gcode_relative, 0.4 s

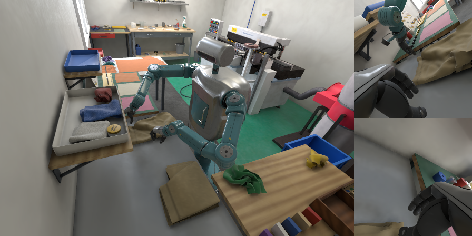R 594 -199 79, -4 3 -100, 76 -64 -5, 36, tips 15 21 124, 21 73 126, 4 72 125. L 454 92 123, 8 -11 -99, -56 81 -14, 30, tips 15 -24 124, 21 -69 125, 4 -70 126. Base. Camera 683 816 860, -35 -73 -59, -92 38 7

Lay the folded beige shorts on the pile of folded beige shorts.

T1 G91 G1 X0.0 Y0.0 Z-4.2 A0.0 B0.0 C0.0 S44.0
T1 M100 (thumb) 0.1 -6.2 0.0
T1 M100 (index) 0.1 4.8 -0.2
T1 M100 (middle) 0.2 5.3 0.4
T2 G91 G1 X0.0 Y0.0 Z0.0 A0.0 B0.0 C0.0 S30.3
